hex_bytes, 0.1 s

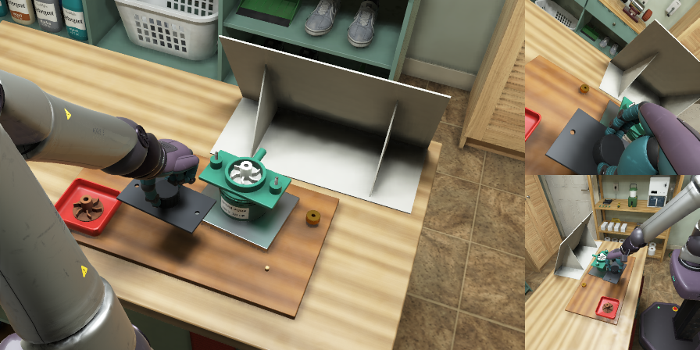R -114 817 712, 0 100 0, 47 0 89, 35, tips 14 21 124, 24 70 125, 7 73 125, -10 41 57, -21 41 52. Base. Camera 1836, 4 73 68, 100 -6 0

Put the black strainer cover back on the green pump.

7808B5752800800800C8E800800800800800800800800800800800800800800800800800800
